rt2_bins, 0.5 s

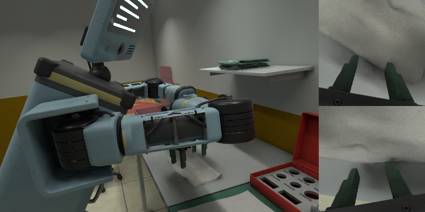R 375 -6 51, 3 3 -100, 40 -92 -1, 42. L 493 48 49, -5 -2 -100, -41 91 0, 44. Base. Camera 134 -691 466, 25 94 -24, 95 -28 -10

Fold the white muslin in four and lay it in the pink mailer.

0 133 139 122 128 127 87 157 128 117 122 129 130 89 154 128 128 128
